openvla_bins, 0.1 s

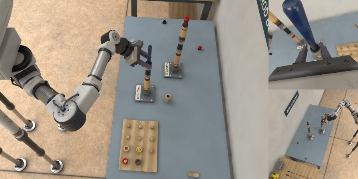R 66 -130 1182, 74 35 58, -3 87 -49, 43. Base. Camera 1267, 0 -49 -87

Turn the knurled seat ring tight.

128 129 128 128 114 104 99 128 128 128
